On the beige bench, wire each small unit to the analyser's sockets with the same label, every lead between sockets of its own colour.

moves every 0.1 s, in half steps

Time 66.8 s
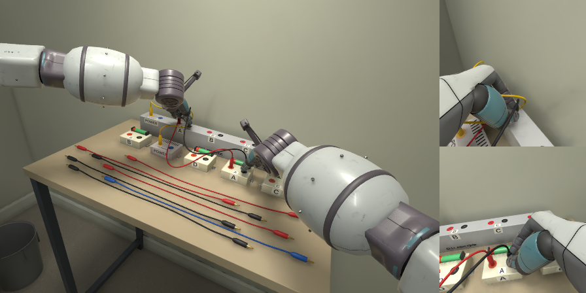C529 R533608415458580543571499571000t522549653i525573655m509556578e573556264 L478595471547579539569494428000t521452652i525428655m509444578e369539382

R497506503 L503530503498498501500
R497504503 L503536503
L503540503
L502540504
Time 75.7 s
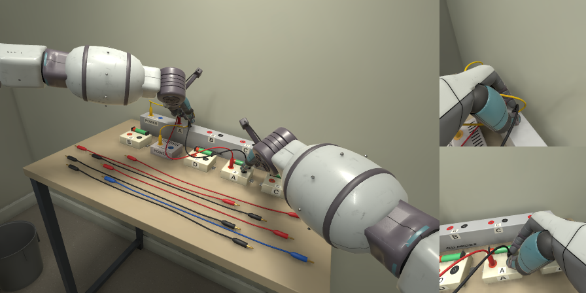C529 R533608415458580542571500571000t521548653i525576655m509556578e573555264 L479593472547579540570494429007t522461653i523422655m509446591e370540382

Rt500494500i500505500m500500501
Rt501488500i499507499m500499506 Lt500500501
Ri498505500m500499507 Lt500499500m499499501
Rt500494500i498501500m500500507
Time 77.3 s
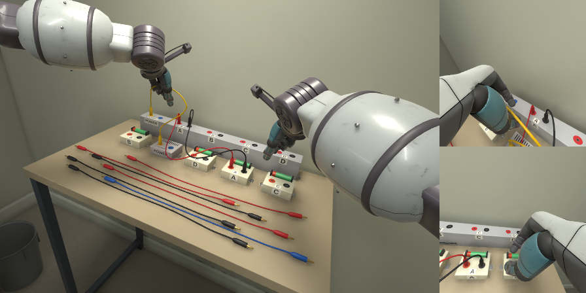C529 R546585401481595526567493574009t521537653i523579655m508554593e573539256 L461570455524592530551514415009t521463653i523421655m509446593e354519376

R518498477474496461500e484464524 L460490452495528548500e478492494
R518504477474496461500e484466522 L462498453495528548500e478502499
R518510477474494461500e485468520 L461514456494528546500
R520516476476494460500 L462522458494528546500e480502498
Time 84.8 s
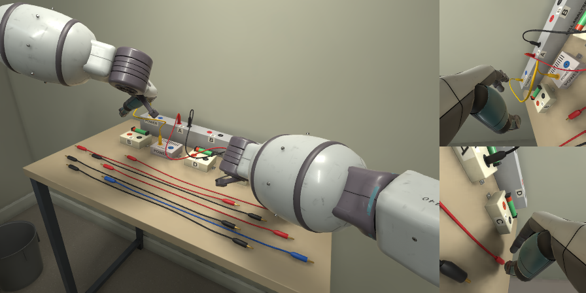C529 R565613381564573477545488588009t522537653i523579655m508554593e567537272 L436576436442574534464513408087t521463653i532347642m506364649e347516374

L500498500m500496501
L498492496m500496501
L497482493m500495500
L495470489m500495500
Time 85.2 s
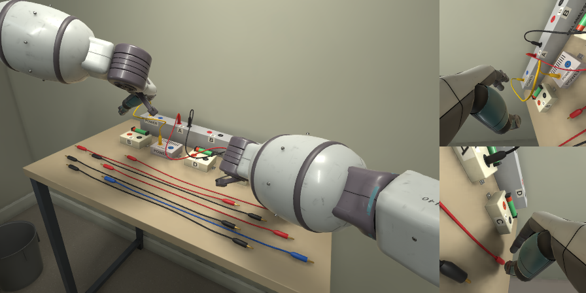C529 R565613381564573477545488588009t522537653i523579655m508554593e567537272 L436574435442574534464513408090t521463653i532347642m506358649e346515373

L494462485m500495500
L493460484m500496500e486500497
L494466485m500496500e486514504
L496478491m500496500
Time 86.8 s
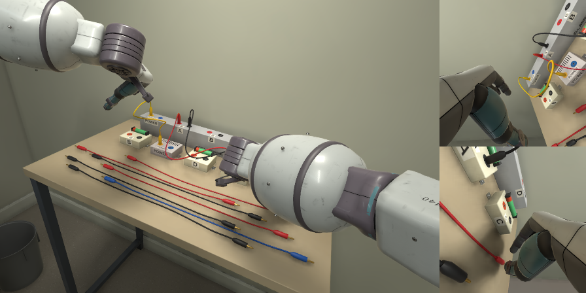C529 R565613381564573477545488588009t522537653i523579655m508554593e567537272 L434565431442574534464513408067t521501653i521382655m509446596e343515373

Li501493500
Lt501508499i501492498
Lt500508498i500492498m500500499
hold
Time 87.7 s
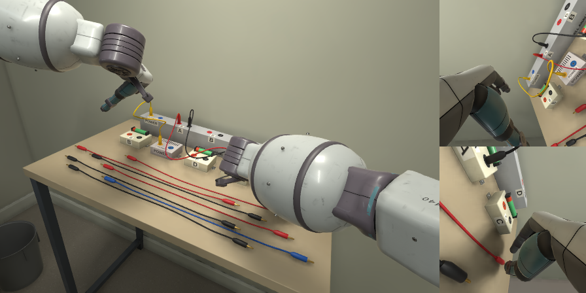C529 R565613381564573477545488588009t522537653i523579655m508554593e567537272 L434565431442574534464513408077t521508653i522376654m509446593e343515373

L491502480t500488500i500510500
L488506473t500490500i500510500
L486512467t500490500i500510500
L486518463t500489500i500510500e488498497
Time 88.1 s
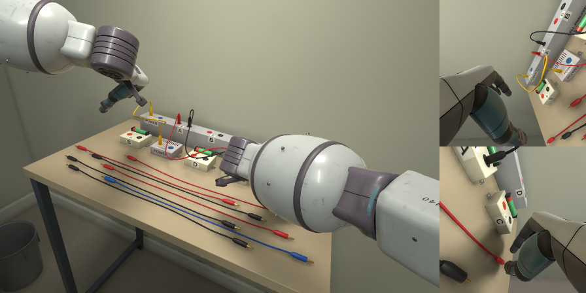C529 R565613381564573477545488588009t522537653i523579655m508554593e567537272 L432566426442574534463514408056t522493653i522389655m509446593e340515372

L485526461t500489500i500511500e488500497
L488530462t500490500i500511500e488502498
L490538467t500490500i500511500
L492540473t500491500i500511500
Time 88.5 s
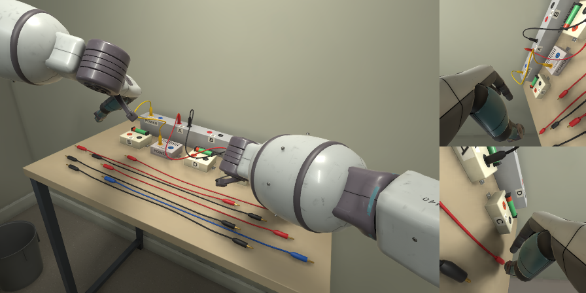C529 R565613381564573477545488588009t522537653i523579655m508554593e567537272 L429572418442574534463514408036t521481653i522403655m509446593e337516372

L494546476t500491500i501511500
L496546480t500491500i501511500
L497548484t500491500i501511500
L500550489t500490500i500505500e506516508
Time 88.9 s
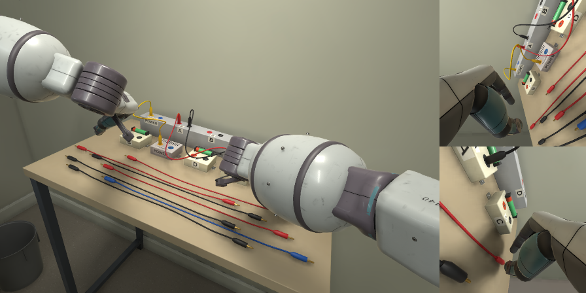C529 R565613381564573477545488588009t522537653i523579655m508554593e567537272 L428582413442574534464513408019t521470653i523416655m509446593e337521374

L502550495t500497500i500505500e510516509
L506550499t500496500e513516510
L509550505t500499499i500504499
L508550509t500493498i501508498m500500497
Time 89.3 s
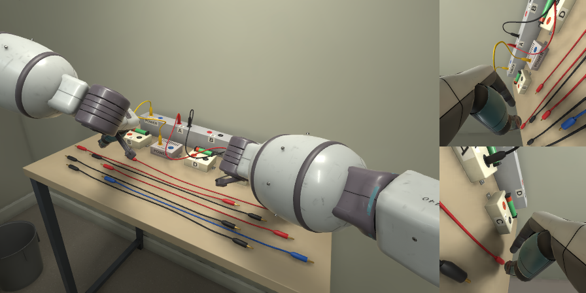C529 R565613381564573477545488588009t522537653i523579655m508554593e567537272 L429593413442574534464513408011t522464653i523421655m509446593e340524376

L508550514t500499500i500501500m499500500
L511546519t500497500i500503500m500500499
L515542524t501495499i501504499m500500497e517520510
L517536530t500501500i500497500m500500501e521516508
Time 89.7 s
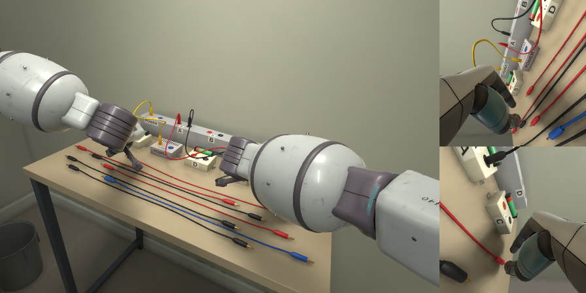C529 R565613381564573477545488588009t522537653i523579655m508554593e567537272 L431603417441574533464513408004t522460653i524426654m508446591e344530379

L517532534i499495501e518514507
L517528538e518516507
L519524540e518516507
L519520540e520514506
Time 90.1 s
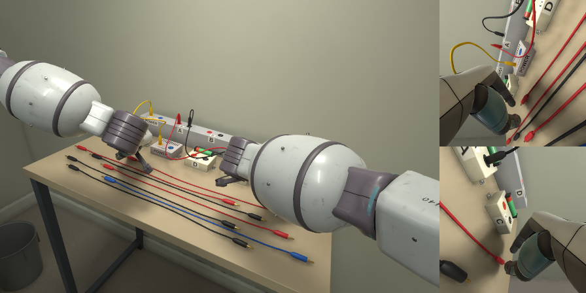C529 R565613381564573477545488588009t522537653i523579655m508554593e567537272 L435609425441574533464513408009t521463653i523421655m508446593e349533380

L516512537e517506504
L513508529e512508503
L509504520e510506502
L506504513
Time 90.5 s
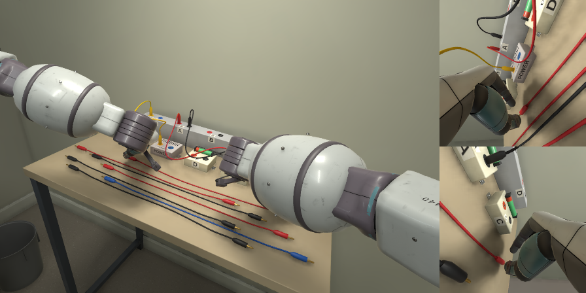C529 R565613381564573477545488588009t522537653i523579655m508554593e567537272 L438611431441574533464513408009t521463653i523421655m508446593e352535381

L501500508
hold
hold
hold
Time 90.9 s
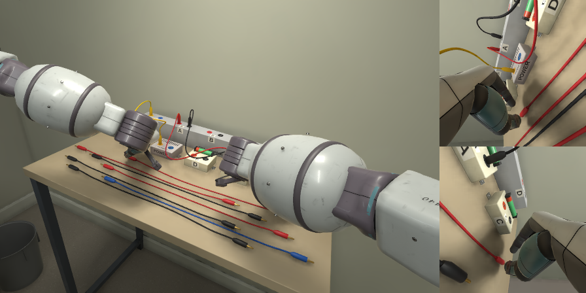C529 R565613381564573477545488588009t522537653i523579655m508554593e567537272 L438611432442574533464513408009t521463653i523421655m508446593e352535381

R497508497498496496500 L502508499502500504500
R492516492497490493500 L502516499503502507500
R490522491496482486500 L502522499506504513500
R492524491495478483500e511522486 L501524497507504516500
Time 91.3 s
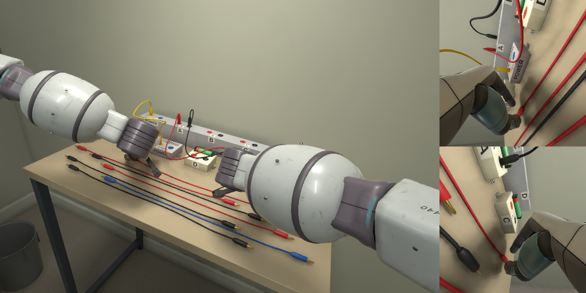C529 R563616380571568482536487592009t522537653i523579655m508554593e567538271 L438614432437569537461513409009t521463653i523421655m508446593e355536381

R492526492495478483500e515536485 L503526497510504518500
R498526495495480485500 L502526499509502516500
R499522498498488490500 L502520499
R499518498 L500520500
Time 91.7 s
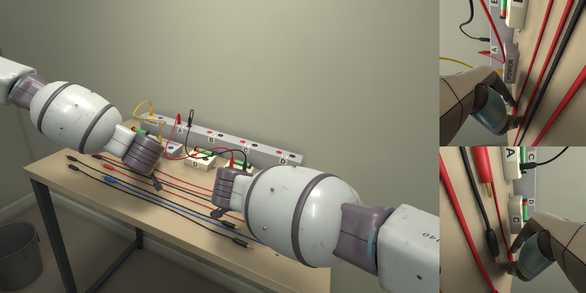C529 R563619379579561489524487596007t518539652i523579655m508554593e569543269 L439617432432561541459514410007t517461652i523421655m508446593e361537382

R501514502t503498501 L497516503t504501501
Rt505497502 Lt506502502
Rt506497502 Lt508503502
Rt508496502 Lt509503502
Rt506500501i500498500 Lt507501501i500502500
Rt505504501i501495500 Lt506497501i501505500
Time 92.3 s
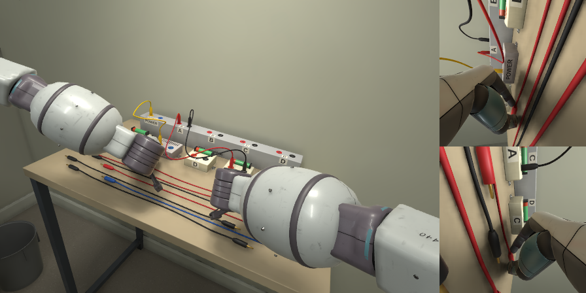C529 R562620379579560489524487596007t517539653i523579655m508554593e569544270 L439618432432561540459514410007t516460652i523421655m508446593e362538382

R503512503t505505500i501494500 Lt506496501i501506500
Rt505506500i501494500 Lt505496501i501507500
Rt505507500i501493500 Lt505494500i501508499
Ri501492499 Lt505493500i501509499
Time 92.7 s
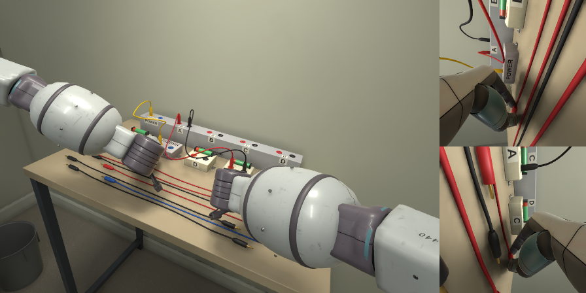C529 R562620379579560489524486596000t517544653i524575656m508554593e569544270 L439618432432561541459515410003t516458653i523424656m508446593e361538382

Rt504505500i501491499 L497514503t505493500i501510499
Rt504504499i501492498 Lt504494500i501510499
Rt505511496i503485495m500500497 Lt504497499i501509497
Rt506518494i504479492m500499496 Lt505490497i503515495m500500497
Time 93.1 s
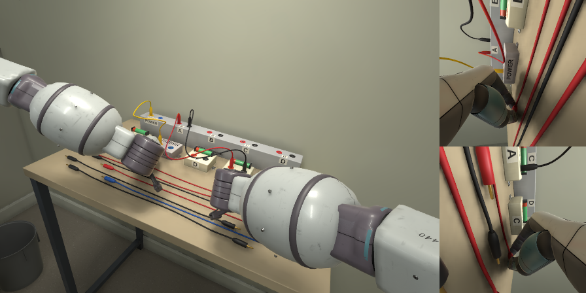C529 R562620380579560489524486596000t518546653i524573656m508554592e569544270 L439618432432561541459515410000t517453654i523426657m508446593e361538382

Rt505518493i504477491 Lt506483494i504522492m500501496
Rt505518494m500500496 Lt505482494i504525491
Rm500500496 L496516502496500502500m501500496
R502512499496500502500m500500496 Lm501500496
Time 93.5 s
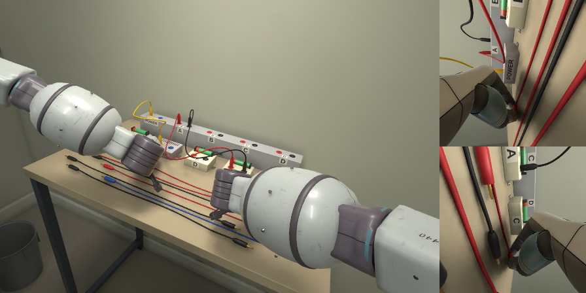C529 R563620380579560490524485596000t518548653i524572656m508554587e569544270 L439618432432561542459516410000t518451653i524426656m508446588e361538382

Rm500500496 Lm500500496
L496514502m500500496
Rt504517494m500500496
Lm500500496
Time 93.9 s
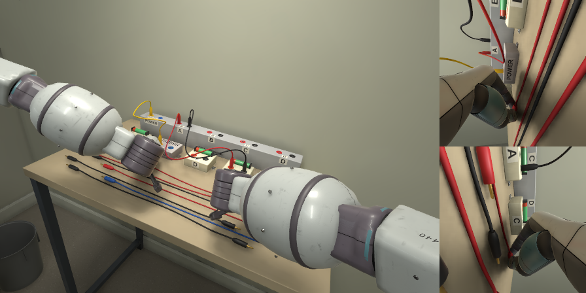C529 R563620380579560489523486596000t518548653i524572656m508554583e569544270 L439618432432561542459516410000t518451653i524426656m509446583e361538382

Rm500501497 L496514502496500500500
R501504497498502505500 L496506500495500498500m500499497
R499494494500502509500 L496496495493500494500
R494480485503502516500m500501498 L491482484490498487500
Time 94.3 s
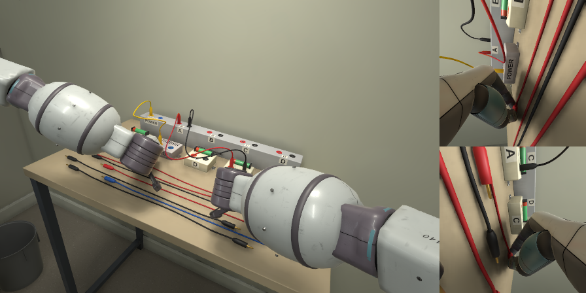C529 R562619379578562489524487596000t518547653i524572656m508555580e570544268 L439617432434562541458515410000t518451653i524427656m509445580e359537382

R486466473505502522500t504515495i503481493 L485468471487498480500i504524491m500499499e448482492
R479458457508502529500t504514496i503483494e520486435 L480456459486500473500t504484494i504521492e427480488
R473456448509502535500t504512496i503485495e522488421 L475456448484500468500t504485495i504519493m500499499e409486485
R467450449512504543500t504514496i503483495e523494412 L472452447478498459500t504483494i504521493e389496481
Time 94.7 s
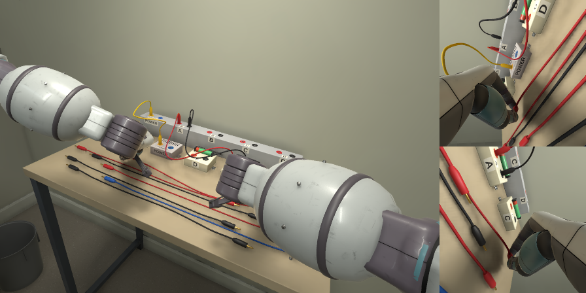C529 R558612371564576492528487595000t518546653i524571656m508556578e574541255 L435610423446577534461514409000t518453653i525429656m509444579e345534380

R462448453513506551500t504516495i503482494e521500412 L469448450476498454500t504480493i503521492e379504472
R456444469515506555500t504519494i503480493e515500424 L470442465474498450500e374510466
R450436491516504556500t504520493i503480492e508498444 L470438482471498449500e376516460
R443430520517504558500e502494475 L475432509471498447500t505480493e386522458
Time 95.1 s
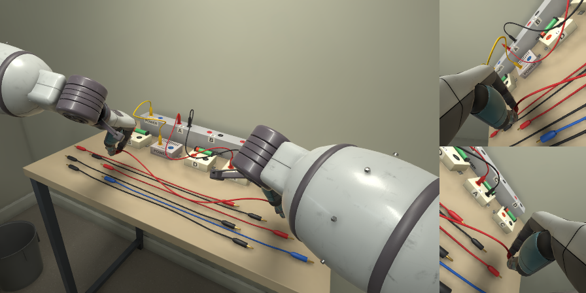C529 R547601365531595500536488593000t518546653i525570656m508556578e577541240 L431599415476595518466510407000t518453653i525429656m509444579e319536373

R442430547515506559500e499490503 L479430533472500447500e398526457
R435434572513506555500e493488534 L482434554473500448500e419528463
R434438588513504551500e488488553 L486442567476498454500e442524473
R431446598513504545500e484488568 L488448577478498459500
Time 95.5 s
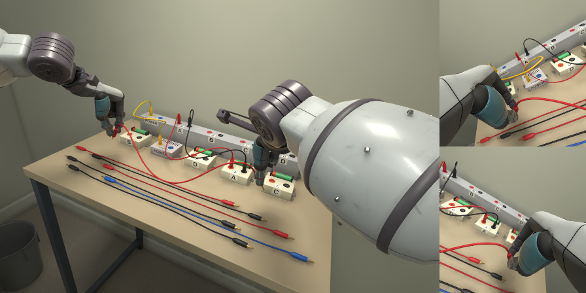C529 R532587378493599509543495590000t518546653i525570656m508556578e576539245 L429585423511599500468503405000t518453653i525429656m509444579e303540366

R433454601513504540500e481494576 L489452581481500462500
R430460605511502535500e477496582 L489460581485500465500
R430466605510502533500e472498586 L488468582486498469500
R426472606510504528500e467502591 L490472583487498471500
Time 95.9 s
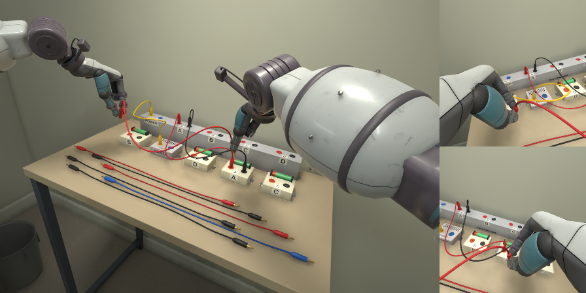C529 R516578400468593516545500589000t518546653i525570656m508556578e571537262 L427576439535593488469499405000t518453653i525429656m509444579e300544365

R424480605509504526500e463502590 L489478581488498473500
R421484604509502525500e458504593 L488484577490498476500
R419488601510502522500e456510589 L487488571491498480500
R424496586509502520500e458514579 L488494558492500482500
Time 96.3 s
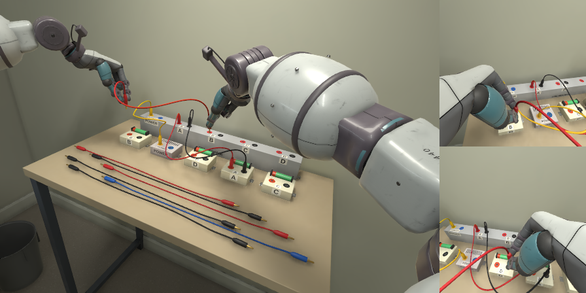C529 R499573422452585521546504589000t518546653i525570656m508556578e562538282 L426571455550584480469496405000t518453653i525429656m509444579e303548368

R434502568507502516500e463510564 L489500544494500485500
R451504548505502511500t506520493e472506545 L491502530496498491500t506482494i502519493
R465504530503502507500e480506530 L495502518498498495500t505487497i501513496
R482502514t506517495i502483494e492506512 L496500506500500496500t505490498i501510497
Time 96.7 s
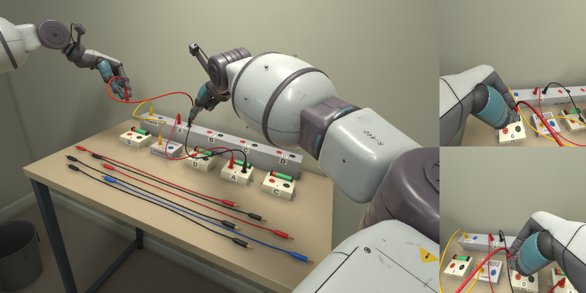C529 R488573433445580524547506588000t518546653i525570656m508556578e556539292 L424571462557579477469495405000t518454653i524429656m509444579e305550369

Rt505511497i501489496e498506505 L498502501
Rt505510497i501491497 Lt503489497
Rt504510497i501491497
hold
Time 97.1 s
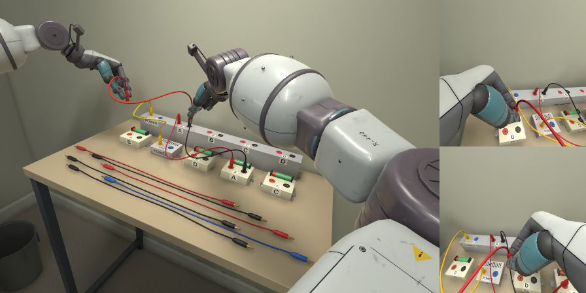C529 R487573434445580525547506588000t520545653i525571656m508556578e555540293 L424571462557579477469496405000t520454654i524428656m509444579e305551369

hold
hold
hold
hold
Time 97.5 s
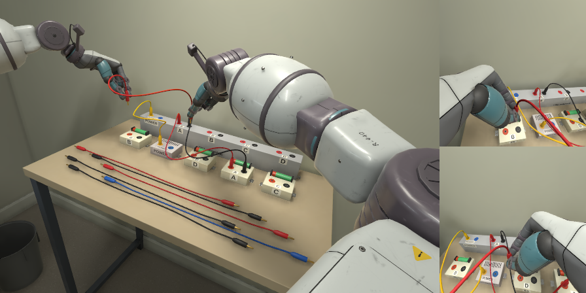C529 R487574434445580525547506588000t520545653i524571656m508556578e555540293 L424571462557579477469496405000t520454654i524428656m509444579e305551369

R506498513 L501498502498498501500
R515498529 L499498503498496501500
R528500553499498498500 L498500505500492500500
R540502572499496498500e466514547 L494506507500488500500t501489496
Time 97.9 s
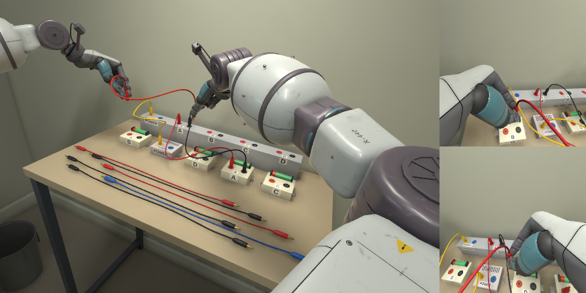C529 R490573439445580524546506588000t520545653i524571656m508556578e553542296 L424571463558579479472495404000t520454654i524428656m509444579e305550369

R543510584497494499500e454518559 L494520507498482501500
R546520587497494499500t502512496i502488496e446522565 L494538507496476502500
R541538578497494497500t502514496i502486496 L495566504496474502500
R535544565498494496500t502516495i502484495 L499578503496474502500t502488496i502512496
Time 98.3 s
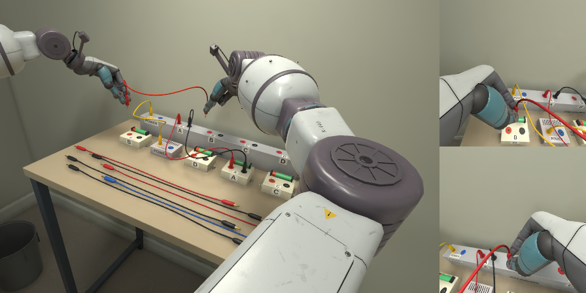C529 R499577457444581519542508591000t519546653i525571656m508556578e542546310 L423578465560579487487493401000t519454653i524428656m509444579e302550368

R523556542498496496500t503518494i503482494 L497592499497480503500t502486496i502514496
R514550527499498498500t503520493i503481492 L499576503498486501500t502489497i502511497
R507540510i504480492 L500564500e498516501
R503534503t503515495i502486495 L499548498e497508499
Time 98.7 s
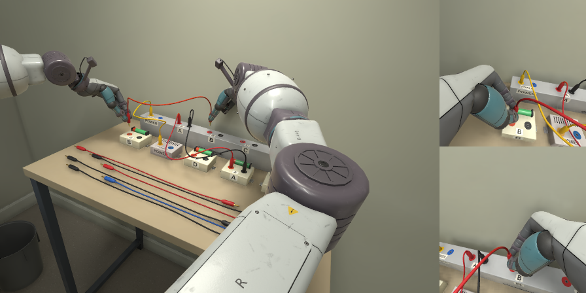C529 R503588463445582516539509592000t518546653i525570655m508556578e536554316 L422595465561579491498491400000t518454653i525428656m509444579e301555367

R501524502t503510497i501491497 L499534498
R500516500t504510497 L499520498
R500510500 L500514500
R500504500 L500504500
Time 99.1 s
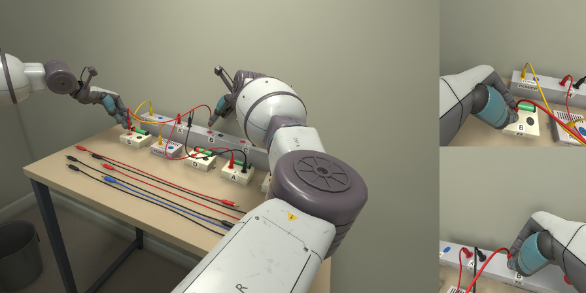C529 R503592463445582517540508591000t518546653i524571655m508556578e537556315 L422601465561579491498491400000t518454653i525428656m509444579e301556367

hold
hold
hold
hold
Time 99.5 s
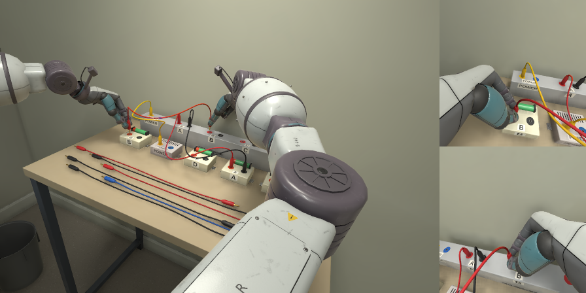C529 R503592463445582517540508591000t519546653i524571655m508556578e537556316 L422601465561579491498491400000t518454653i525428656m509444579e301556367

hold
hold
hold
hold
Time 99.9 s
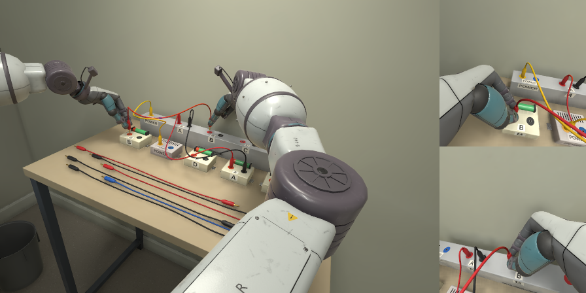C529 R503592463445582517540508591000t519546653i524571655m508556578e537556316 L422601465561579491498491400000t518454653i525428656m509444579e301556367

hold
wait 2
R500504500 L500502500
R503506501 L499506503
R503510501 L499508503
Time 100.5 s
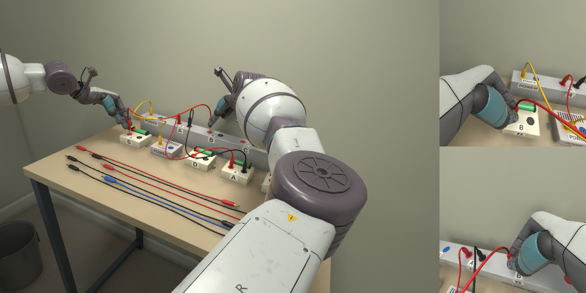C529 R503592463445582517540508591000t519546653i524571655m508556578e537556316 L422601465561579491498491400000t518454653i525428656m509444579e301557367

R500512500 L500508500
R500514500 L499510498
R500512500 L500512500
L500510500
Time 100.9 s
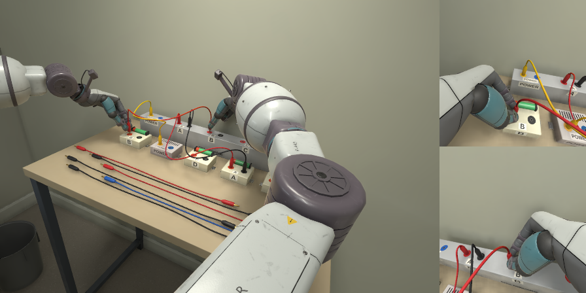C529 R503595463445582517540508591000t519546653i524571655m508556578e537557316 L422603465561579492498491400000t518454653i525428656m509444579e301557367

R500504500
Rt502512496i502489496
Rt502514496i502487496 Lt502487496i501513495
Rt503517495i503484495 Lt502485495i502516494
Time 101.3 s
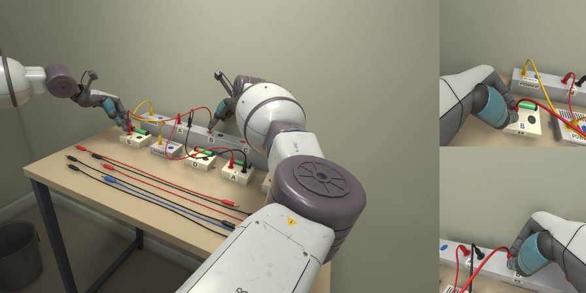C529 R503595463445582517540508591000t519546653i524570655m508556578e537558315 L422603465561579492498491400000t518454653i524429656m509444579e301558367

R499510503t503519494i503482494e499496498 L501510502t503483494i503517494
R499518503t503520493i503480492 L501516502t503481493i503519493
R499522503 L501522502t503479493i503521493
R499526503 L503524503
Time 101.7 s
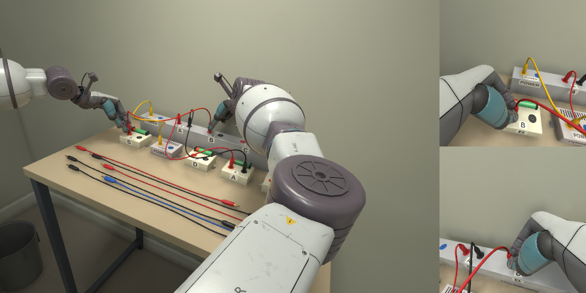C529 R503596463445582517540508591000t519546653i524570655m508556578e537558316 L422605465561579492498491400000t518453653i524429656m509444579e301558368

R499528503i503481493 L503526503i504521492
R502534504 L502532504
R501540506 L502534504
R501542506 L503538503
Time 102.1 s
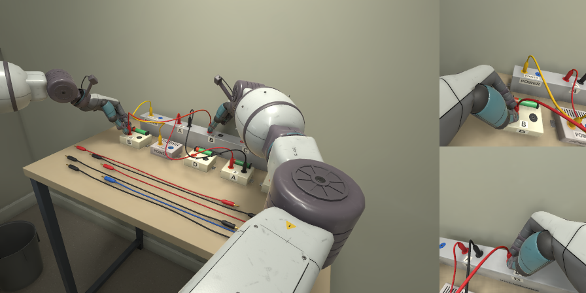C529 R503598463445581518540507591000t519546653i524570655m508556578e537559316 L422607465561578492498492400000t519453653i526430656m509444579e301560368

Rt504519493i503480492 L504538505t504480493i502521492
R499536507 L504534505
R499522507 L503520503
R498508505 L503506503e499488498
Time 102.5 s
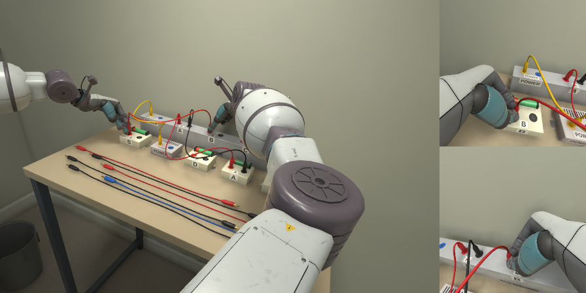C529 R503598463444581518540507592000t520546653i524569655m508556578e537560316 L422606465562578492498492400000t520453653i524429656m509444579e301560368

R497504503 L503504503
hold
R499506503
hold
Rt504515496i503486495
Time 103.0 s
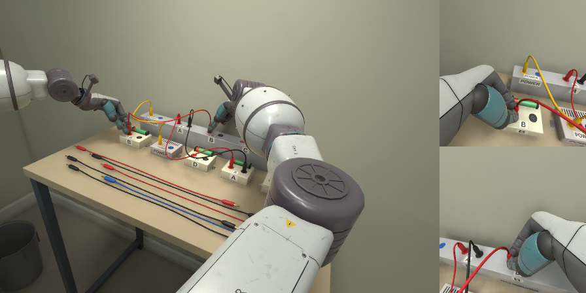C529 R503598463445582517540508591000t519545653i525570655m508556578e537559315 L422606465561579492498491400000t519454653i524430656m509444579e301558368

Rt501505499i501495499
Rt500499500i500501500
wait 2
Rt500499500i499501500
Rt500497500i499503500
Rt501493500i499508500m500498503
